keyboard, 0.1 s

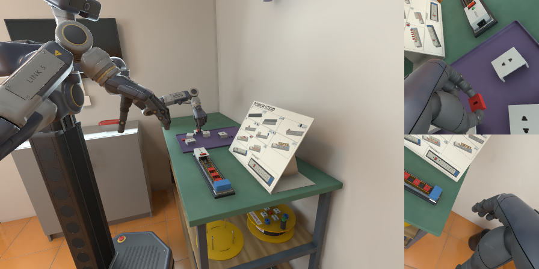R -164 141 505, 0 100 0, 98 0 18, 96, tips 15 -12 123, 21 106 124, 4 106 125, -13 107 122, -28 104 102. L -45 377 1209, 0 100 0, -35 0 94, 11, tips 15 -29 124, 15 -65 125, 7 -45 62, -10 -42 56, -22 -42 51. Base. Camera 454, -2 33 95, 100 6 0

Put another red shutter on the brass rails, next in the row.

L> d2 r4 s17 q3 x11
